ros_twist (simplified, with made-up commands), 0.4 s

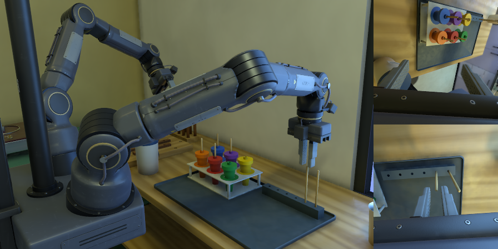R 618 -314 962, 0 0 -100, 0 -100 0, 18. L 519 231 1059, 1 -65 -76, 0 -76 65, 91. Base. Camera -244 -947 1380, 55 78 -28, 81 -58 -4

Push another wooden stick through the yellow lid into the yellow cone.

right_twist: {linear: {x: 0.001, y: -0.003, z: -0.060}, angular: {x: 0.00, y: 0.00, z: 0.00}}
right_gripper: {position: 0.018}
left_twist: {linear: {x: 0.000, y: 0.000, z: 0.000}, angular: {x: 0.00, y: 0.00, z: 0.00}}
left_gripper: {position: 0.091}
cmd_vel: {linear: {x: 0.000, y: 0.000}, angular: {z: 0.000}}
